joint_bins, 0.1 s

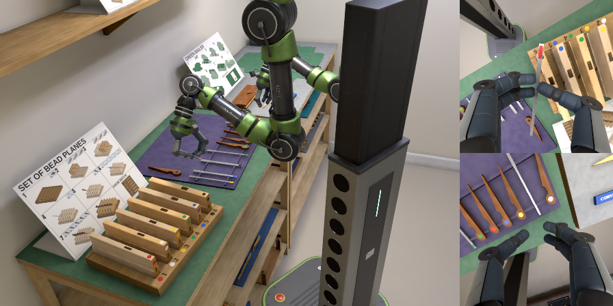R joints -7 5 104 38 -101 91, 512 -108 153, 18 -2 -98, 21 -98 6, 22, tips 0 -20 146, 12 19 147, -12 19 147. L joints 28 -13 134 -41 -107 -146, 255 411 226, -30 -3 -95, 7 100 -6, 0, tips 0 9 127, 12 -8 130, -12 -8 130. Torso joints 830. Base. Camera -726 936 972, 69 -47 -55, -60 -80 -8

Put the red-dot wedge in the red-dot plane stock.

118 136 113 127 129 126 45 128 128 128 128 128 128 128 128 128 141 132 124 126 132 116 0 128 128 128 128 128 128 128 128 128 128 128 128 128
